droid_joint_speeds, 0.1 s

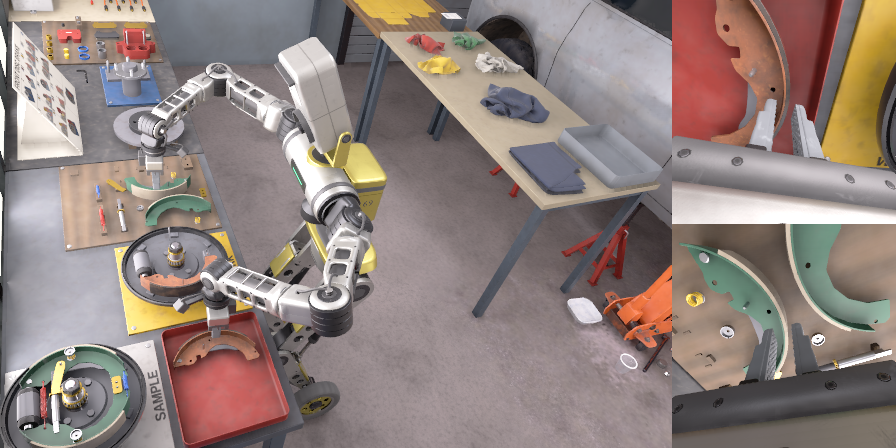R joints 99 58 -104 101 -86 83 -130, 447 -287 70, 0 0 -100, 13 99 0, 19. L joints 111 59 -124 117 -87 72 47, 385 260 41, 0 0 -100, -13 -99 0, 19. Torso joints 364. Base. Camera 572 998 1165, -38 -62 -68, -91 36 18

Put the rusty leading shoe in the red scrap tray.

[-0.16, -0.03, -0.04, -0.02, -0.11, -0.16, 0.03, 0.83, 0.18, -0.32, 0.27, -0.11, 0.38, 0.26, 0.49, 0.82, 0.000, 0.000, 0.000, 0.00]
